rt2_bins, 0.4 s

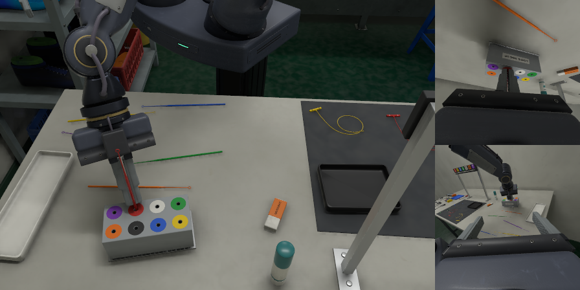R 435 -21 218, 35 92 -18, 93 -37 -8, 110. L 602 370 79, 25 49 -83, -89 46 0, 3. Camera 759 691 547, -51 -45 -73, -65 76 -1

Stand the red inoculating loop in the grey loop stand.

0 128 128 128 128 128 128 0 128 128 128 128 128 128 206
